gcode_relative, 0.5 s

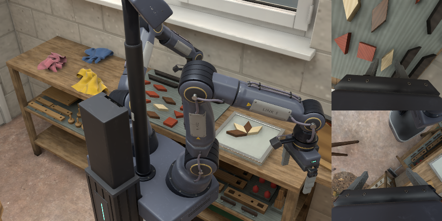R 180 -472 301, -1 0 -100, 44 90 0, 110. L 532 288 51, 0 0 -100, 85 53 0, 46. Base. Camera -657 -836 1174, 53 60 -60, 73 -68 -3

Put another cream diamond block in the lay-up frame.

T2 G91 G1 X0.1 Y-0.2 Z-14.1
